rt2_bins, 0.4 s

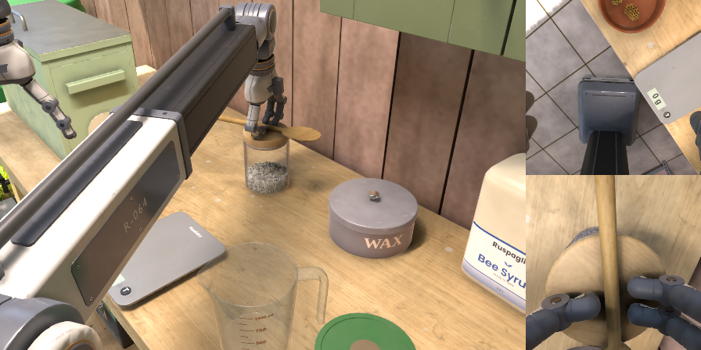R 741 -417 140, 15 -7 -99, 85 -51 17, 19, tips 0 -18 127, 12 18 131, -12 18 130. L 523 -15 263, 0 0 -100, 0 -100 0, 126, tips 0 75 145, 12 -74 147, -12 -74 147. Camera -200 -389 619, 85 -2 -53, -3 -100 -3

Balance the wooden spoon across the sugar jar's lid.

0 128 128 128 128 128 128 180 128 124 129 128 127 128 128 128 128 128 128 128 128 128 128 0 128 128 128 128 128 128 128 128 128
